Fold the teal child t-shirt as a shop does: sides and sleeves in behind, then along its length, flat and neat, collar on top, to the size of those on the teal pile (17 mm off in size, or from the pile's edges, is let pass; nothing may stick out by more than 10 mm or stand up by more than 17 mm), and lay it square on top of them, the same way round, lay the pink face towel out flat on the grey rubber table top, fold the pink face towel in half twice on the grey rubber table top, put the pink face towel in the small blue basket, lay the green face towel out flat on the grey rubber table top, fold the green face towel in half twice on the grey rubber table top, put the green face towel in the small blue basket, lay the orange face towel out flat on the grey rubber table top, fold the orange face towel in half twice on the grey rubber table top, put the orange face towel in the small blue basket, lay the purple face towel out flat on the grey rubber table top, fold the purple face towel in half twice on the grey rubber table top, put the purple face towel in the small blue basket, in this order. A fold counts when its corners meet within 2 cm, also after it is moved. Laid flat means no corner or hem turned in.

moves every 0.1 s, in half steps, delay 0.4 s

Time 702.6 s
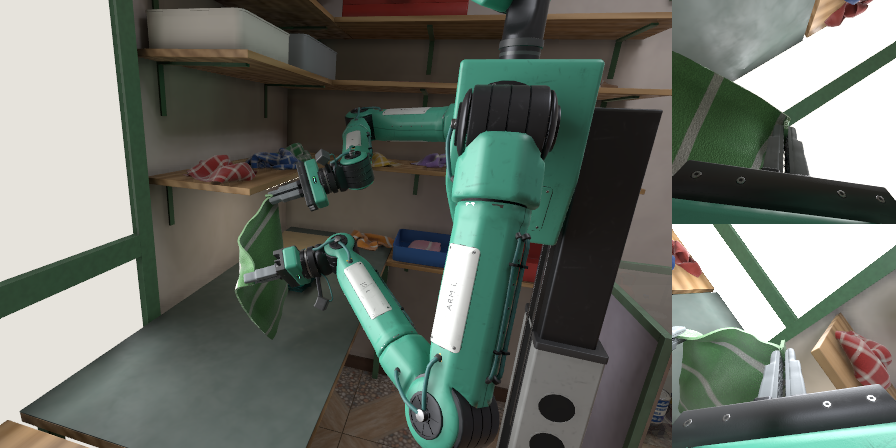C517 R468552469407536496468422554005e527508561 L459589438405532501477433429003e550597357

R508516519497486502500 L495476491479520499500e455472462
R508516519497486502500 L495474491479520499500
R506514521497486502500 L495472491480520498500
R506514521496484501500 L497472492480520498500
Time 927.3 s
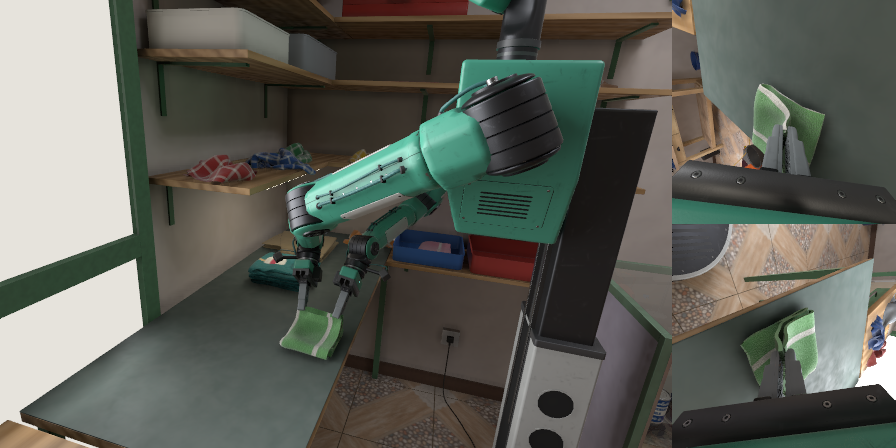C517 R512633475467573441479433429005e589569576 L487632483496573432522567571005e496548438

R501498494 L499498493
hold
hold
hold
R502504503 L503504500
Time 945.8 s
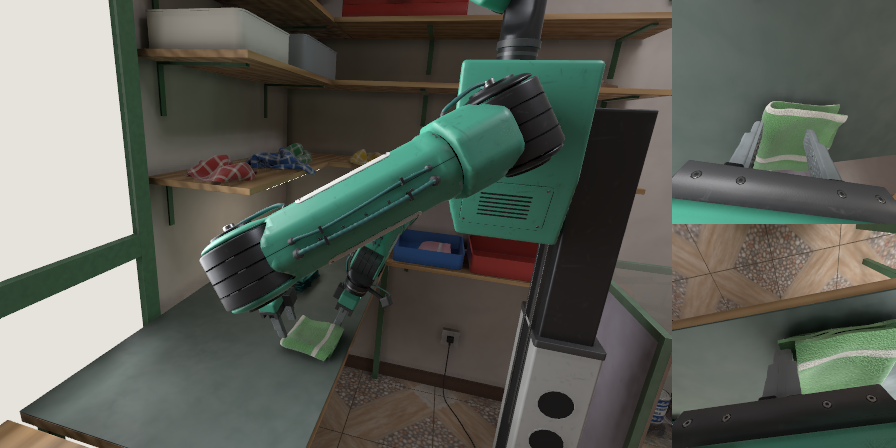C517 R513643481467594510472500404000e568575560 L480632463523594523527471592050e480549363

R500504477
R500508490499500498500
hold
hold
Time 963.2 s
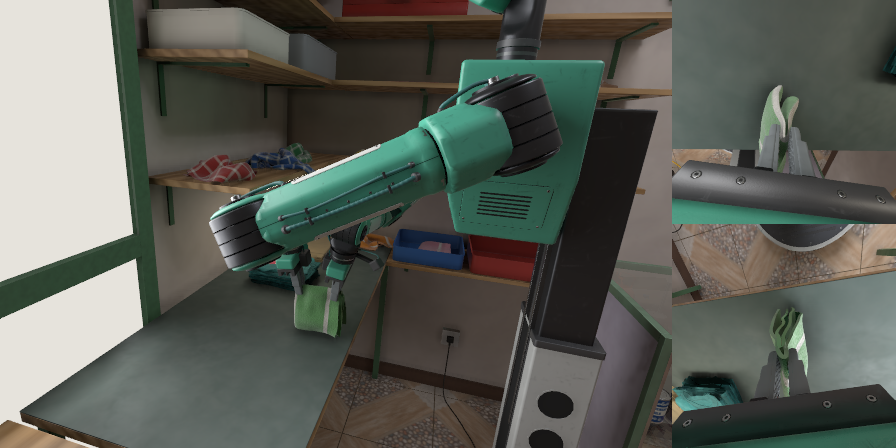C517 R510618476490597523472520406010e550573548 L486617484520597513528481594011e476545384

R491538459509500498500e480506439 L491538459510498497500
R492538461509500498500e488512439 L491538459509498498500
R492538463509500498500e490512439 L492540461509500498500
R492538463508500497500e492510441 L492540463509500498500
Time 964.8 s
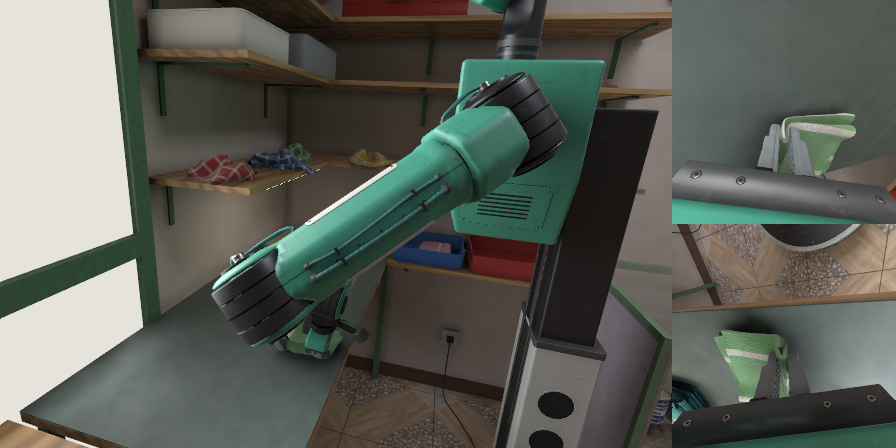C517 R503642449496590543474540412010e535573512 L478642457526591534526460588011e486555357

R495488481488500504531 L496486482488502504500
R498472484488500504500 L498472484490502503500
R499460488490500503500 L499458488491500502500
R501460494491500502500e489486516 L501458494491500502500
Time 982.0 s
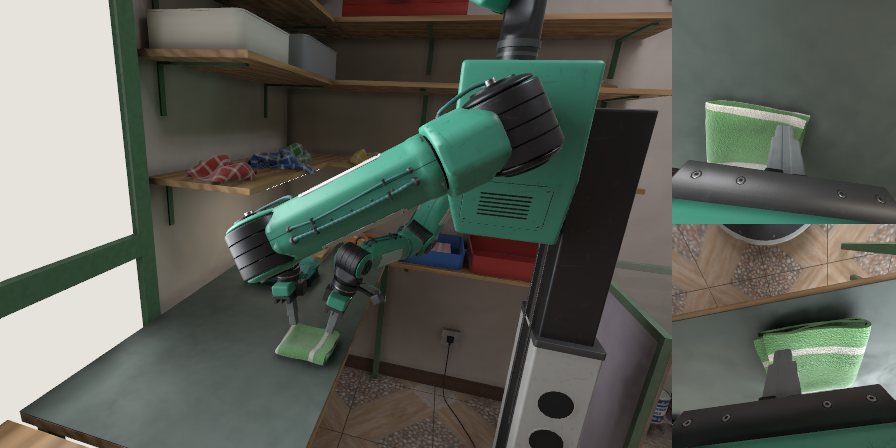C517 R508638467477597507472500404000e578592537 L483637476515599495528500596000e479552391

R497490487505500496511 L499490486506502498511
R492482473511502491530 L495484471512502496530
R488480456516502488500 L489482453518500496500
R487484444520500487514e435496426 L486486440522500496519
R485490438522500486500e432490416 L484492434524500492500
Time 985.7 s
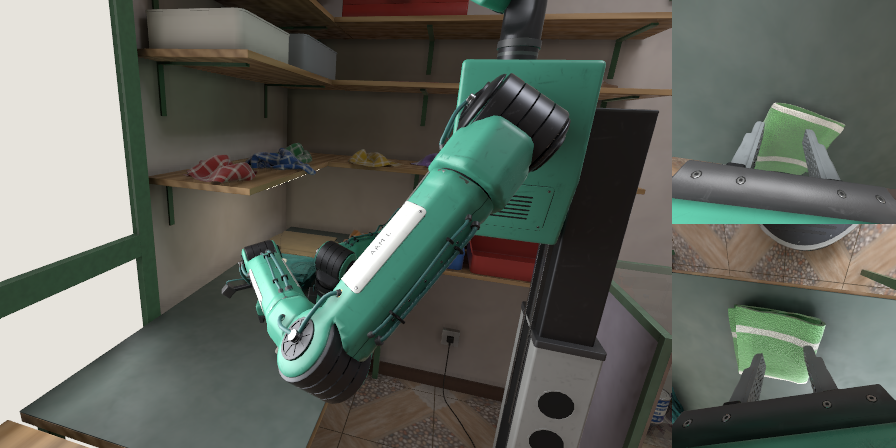C517 R501631454485597519501519402047e558588522 L476631454516597519499481598047e505577358

R492498526489472493497 L501498502489472496500
R492500526489472493500 L501498502491472495500
R491498525488472494500 L501498502489472493500
R490498523488472494500 L501498502488472494500
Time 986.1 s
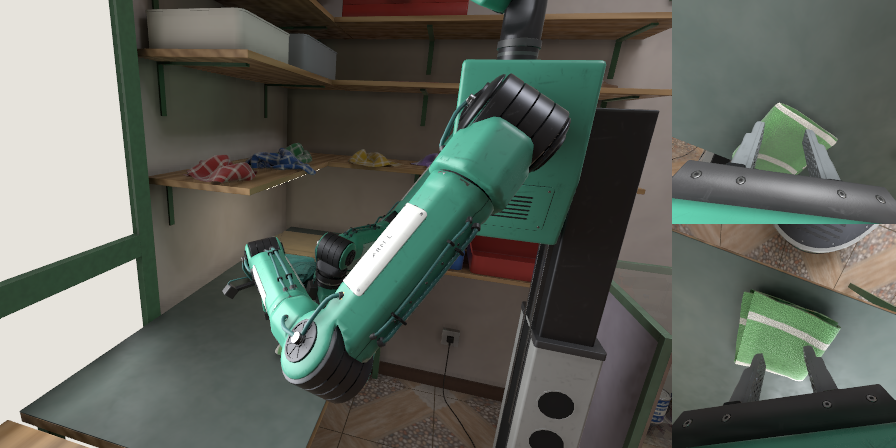C517 R499630460483598508524512404047e558585533 L476630454513598515476488596047e506578360

R488498524489472493500 L500498503488470494500
R488498524489472493500 L500498503489470493500
R487498523488472494500 L502498503489472493497
R488498520488472494500 L503500500488472494497
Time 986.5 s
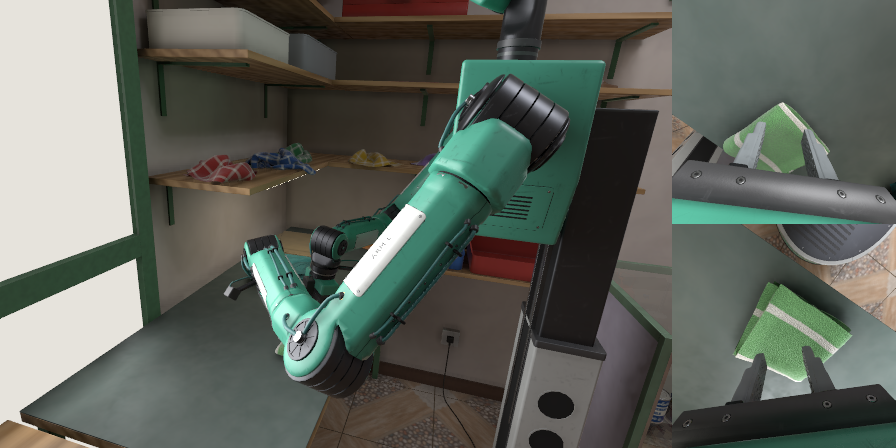C517 R497630464486599498542504410044e558581542 L476630454515598511458496591044e507580363

R488498520489470493497 L504498502488472494500
R485498517489470493500 L504498502489472493500
R487500515491472492500 L503500500491472492500
R485500514493472491500 L504502499493472491500
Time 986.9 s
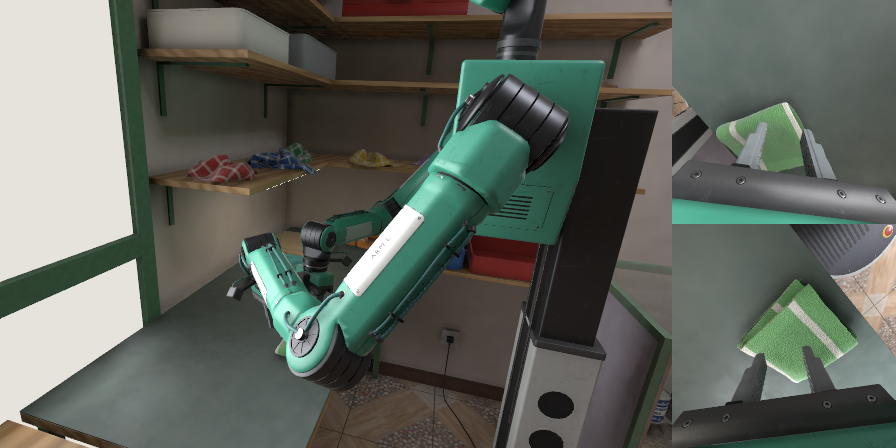C517 R494630470493599487561494421044e557577549 L475630455518598506439506579041e507581368

R487502513494472489500 L506504501493472491500
R487506513494472489500 L506506501494470489500
R487508513493472488500 L506508501494470489500
R484508512493472488500 L507510499493472488500
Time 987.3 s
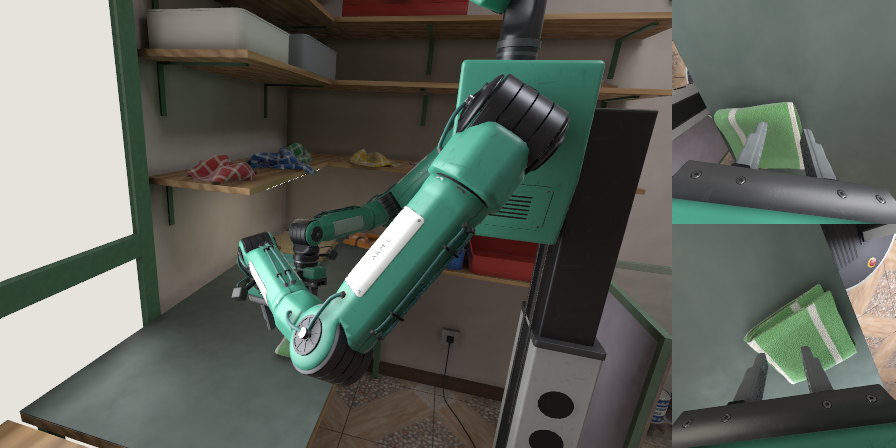C517 R490630474504598478578483440041e555573552 L476630455523597503422517561041e508582371

R483510511494472489500 L507510499494474489500
R488508507497478492500 L504508499494478492500
R492504503496486495500 L506504501496484495500
R498502501499492498500 L503502500
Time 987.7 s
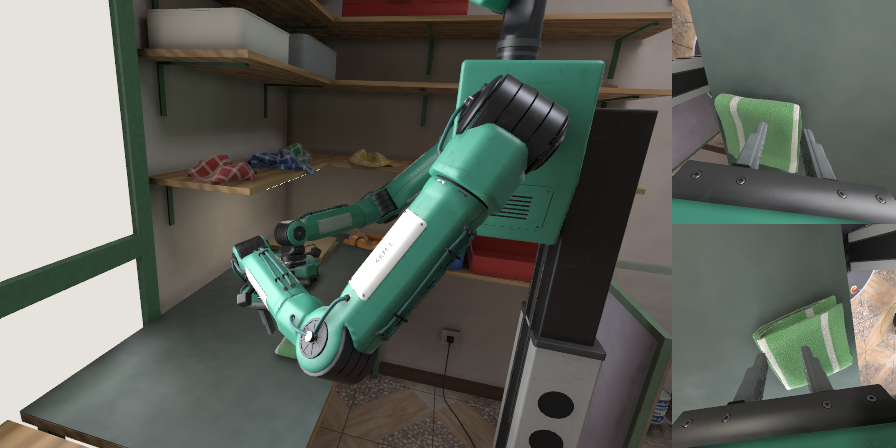C517 R487632477518595476587473459041e549571551 L477632455531595504413526541041e510584374

L503500500
R503498500500500500500 L503498500500500500500
hold
R501500502 L502500499
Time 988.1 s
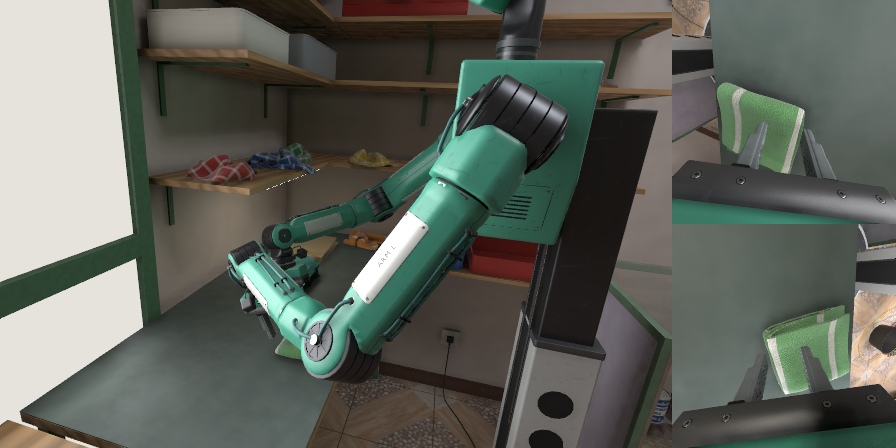C517 R484634478526593476591467473041e544569547 L477634455535593506409533527041e512586376

R502510499 L502510499
R502522499 L502520499
R502536499499500498500 L502532499499500498500
R503542500e495506484 L502538499500500497500
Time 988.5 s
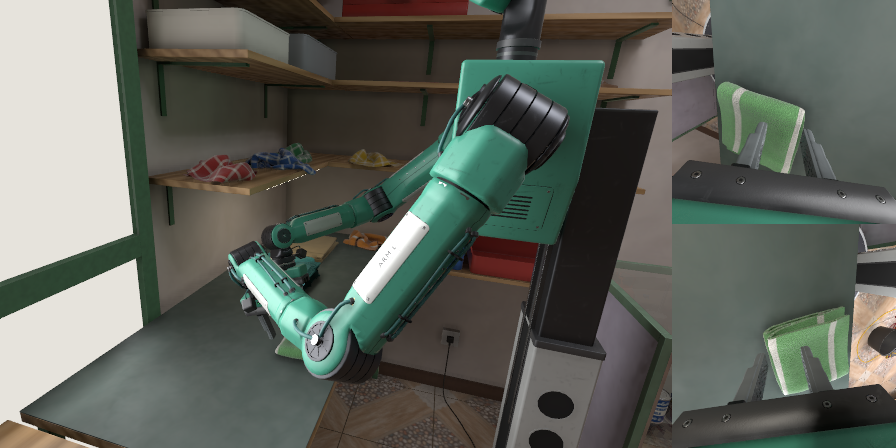C517 R484634478527593476591467473041e544569547 L477634455535593506409533526041e512586376

R503536500 L502532499
R502522499500502500500 L503522498
R503510498 L503510498
R503502500500500500500
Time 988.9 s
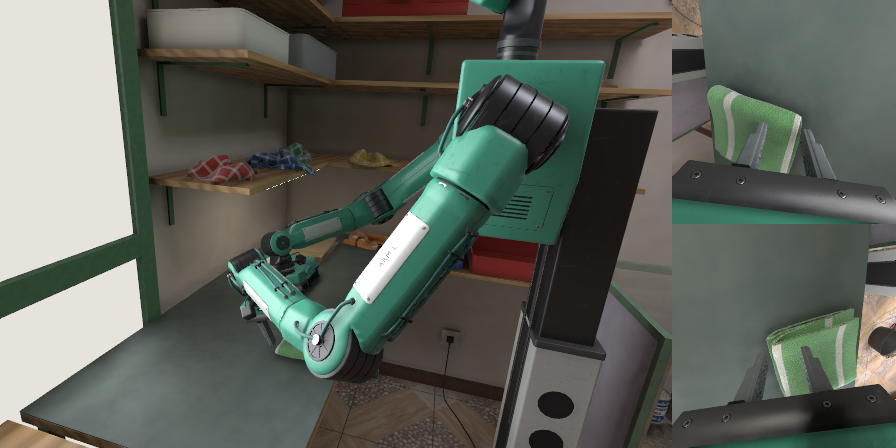C517 R484639478527593476591467474041e544570545 L477638455536593506409533526041e512586376

L502500499
L502500499499500498500
hold
hold
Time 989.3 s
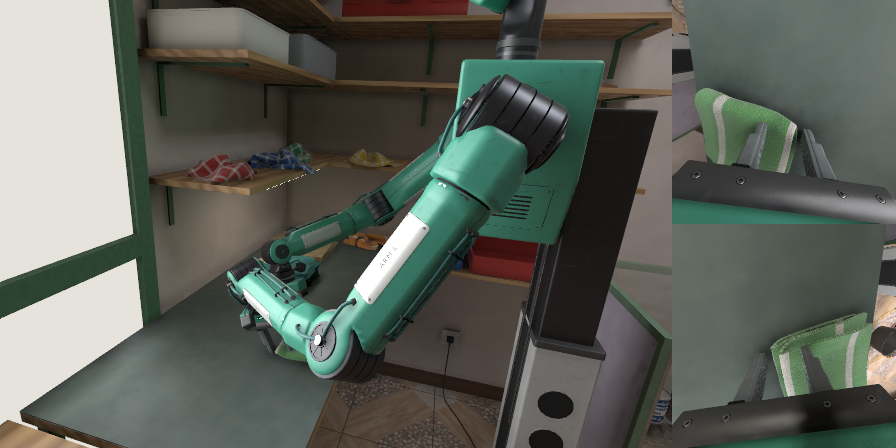C517 R484645478528593475590466473041e544571543 L477644455537593506410534527041e513587377

hold
R502500499 L503502500
R503504498
R503506498 L504504499
R505506496
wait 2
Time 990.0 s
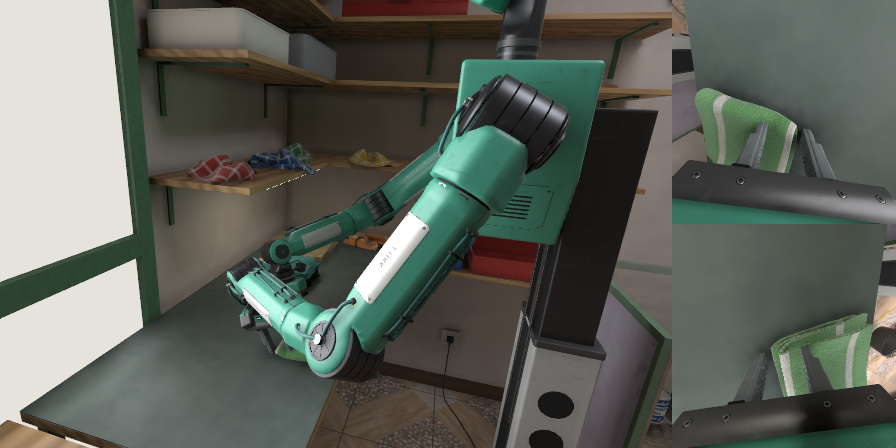C517 R484645478528593475590466473041e544571543 L477644455537593506410534526041e513587377

hold
R506504498499500498494 L504504499499502498493
R508504497499500496500 L509504498499502496500
R508500497498500494494 L510502497499500496500
R510500497 L510500497500500497493
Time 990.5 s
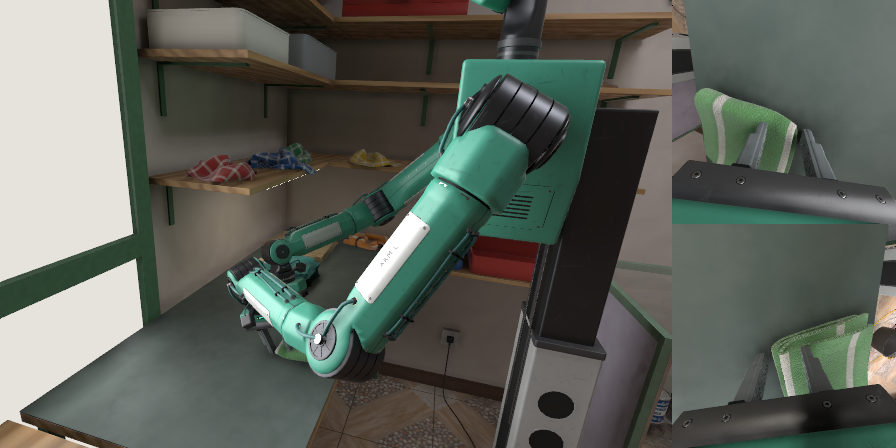C517 R484645478527593476590467473041e544571543 L477644455537593506410534526041e513587377

R510498497500500500493 L512500499
R510498497 L510496497500500500495
R510500497500500500494 L510498497
R510500497 L508500497500500500493
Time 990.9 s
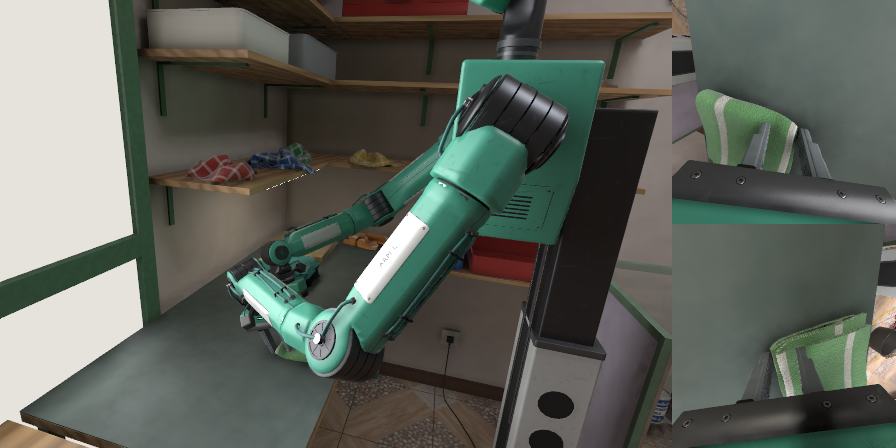C517 R485645478529592475589464473029e544571542 L478644455538592505410535527034e513587378

R508500497500500500493 L509500498
R510500497 L509502498500500500493
R510502497500500500495 L509502498
R508502497 L508502497499500498495
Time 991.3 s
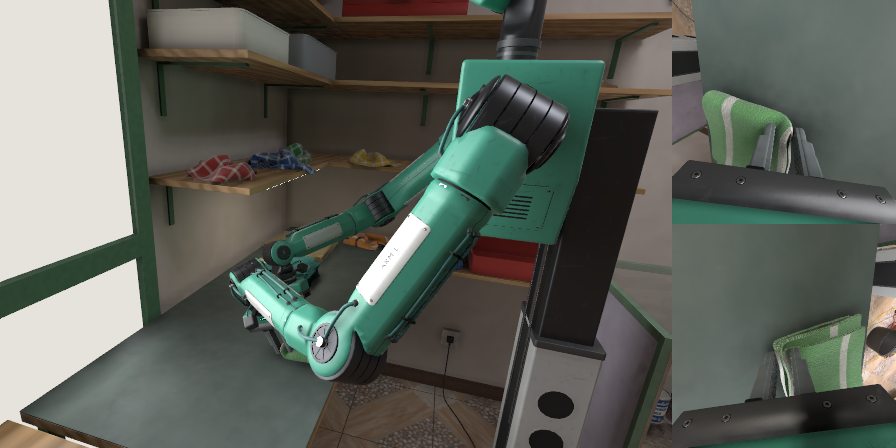C517 R486645477530592475589464473017e545571543 L480644454538592505411536527022e514587377

R508502497 L508502497
R508504497
R508504497500500500496
R506502498500500500504 L506504498498500501496
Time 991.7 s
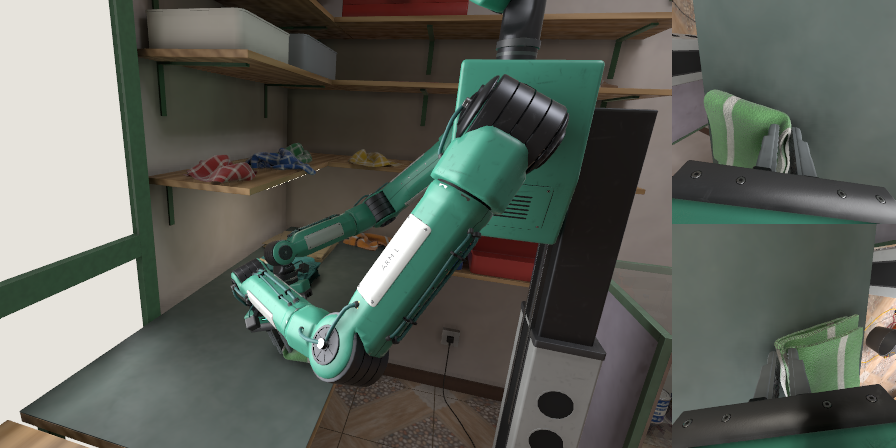C517 R487645477529592475589464473011e545572544 L481644455538592505411536527013e515588376

R506504498
hold
hold
hold
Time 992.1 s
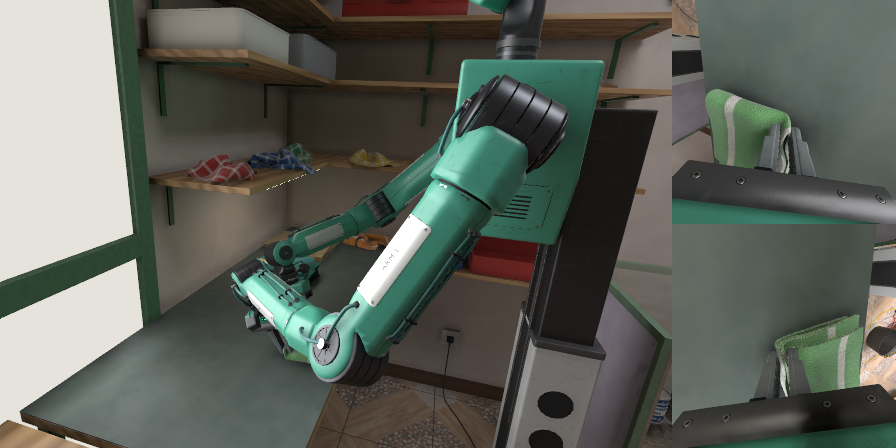C517 R487645477529592475589464473011e546572544 L481644454539592505411536527012e515588376

hold
L508504497
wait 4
R509494498500498500500 L506498495500500500500
R510482497501498502500 L509488495501500502500
R516468495502500506500 L515472493501500504500
R524456494503500510504 L521460491503500510496
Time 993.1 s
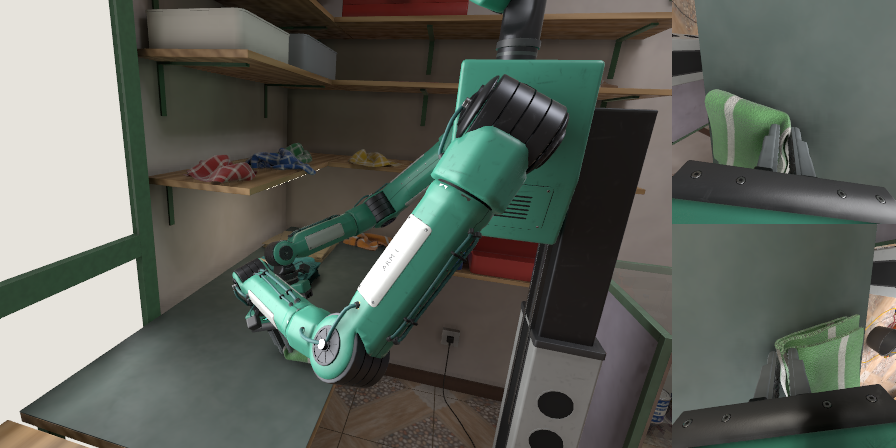C517 R487645477529592475589464473011e546572544 L481644454538592505410535527012e515588376

R529444492506498518500 L528446491505500519504
R540438489507498522500 L537436489506500524500
R546436487507500525500 L546434487507500525500
R549438485507500525500 L550438486507500525500
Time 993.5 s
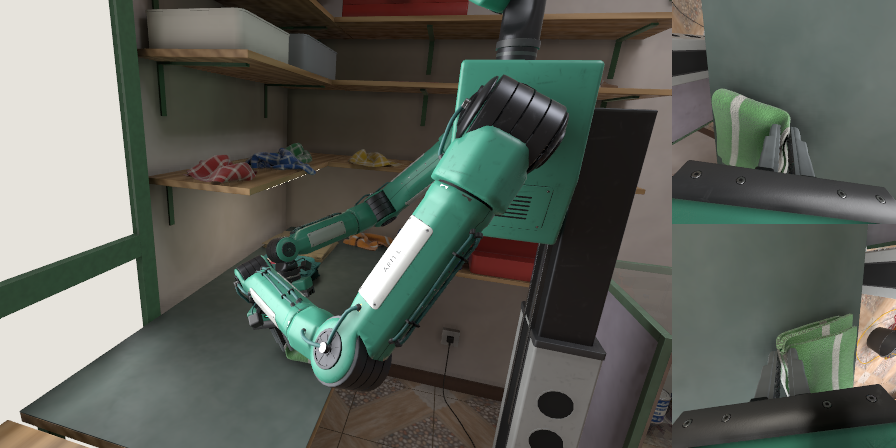C517 R489641476527593476590467473010e547571546 L482641454536593506410534527010e516588373

R551442483507500525500 L552440485507500525500
R552446485508500524500 L551444483508500524500
R553450484508500524500 L552448485507500522500
R553454484507500522500 L553454484507500522500
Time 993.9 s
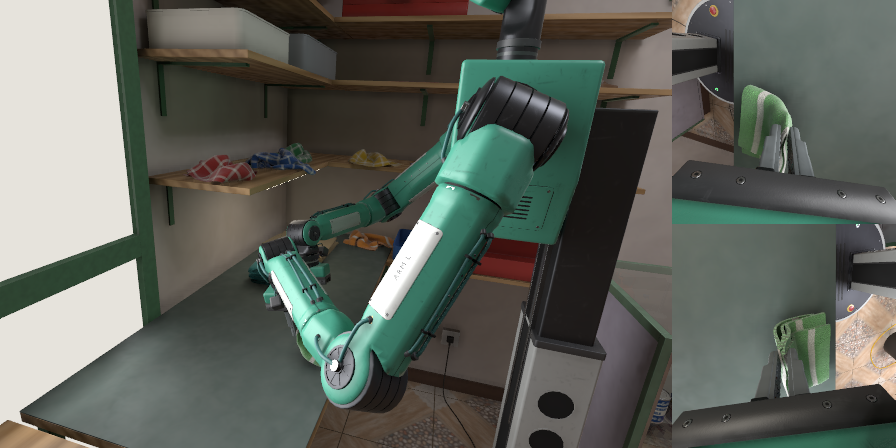C517 R497628474512597480595483472009e553570555 L490628451520597510405517528010e521589363

R553462484506500521504 L553462484506500521500
R553470484508500519500 L552468485505500519500
R549482485507500515500 L549480488504500515500e530504479
R541492488503500510500 L544492488503500510500e529504482
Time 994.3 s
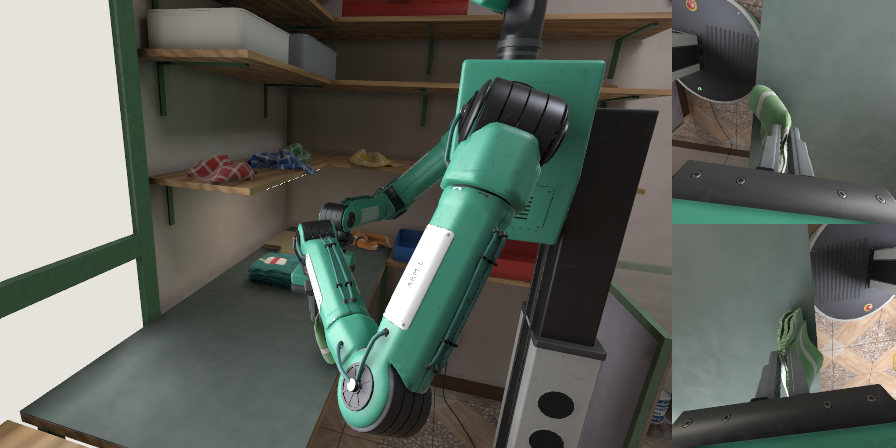C517 R508616471493599486596503472009e557569560 L501616448502599516404498528009e526589354

R531498491 L531498491e520502487
R521500494501498502500 L521500494501500504500
R510500497501498502500 L510500497
L504500499500500500504
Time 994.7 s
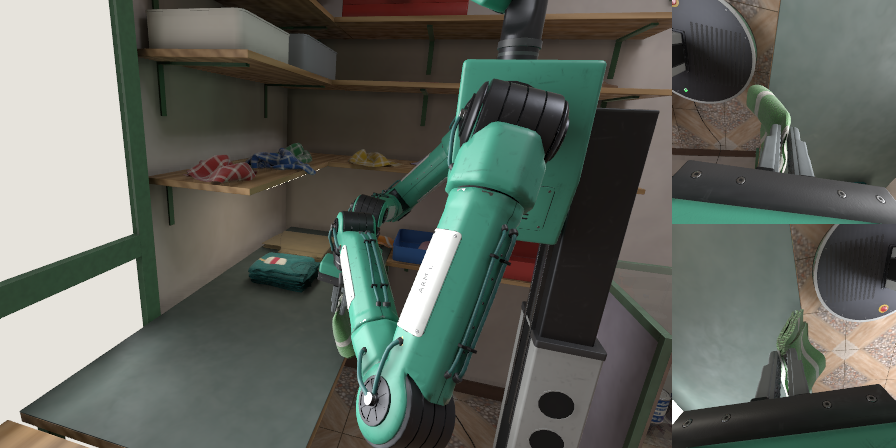C517 R519610468479597490594517472009e560571560 L512609445489597520405483528009e532589348

hold
hold
hold
hold
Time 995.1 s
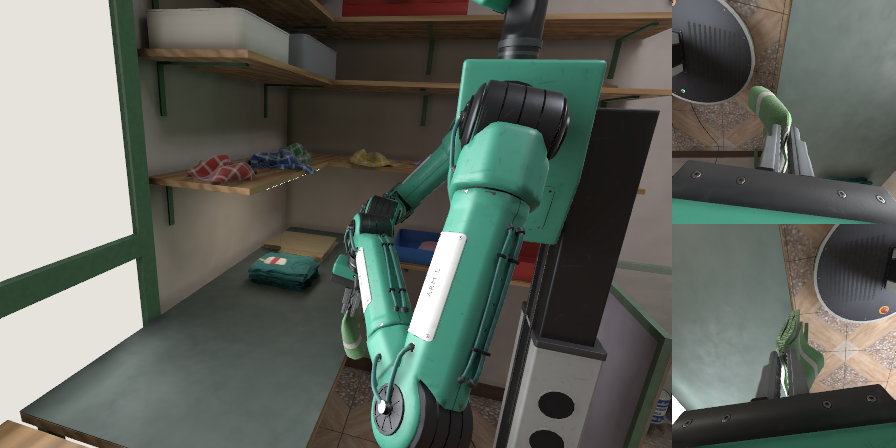C517 R524610466477597490594520473009e562572559 L517609443485597521406480527009e536589346

hold
hold
hold
hold
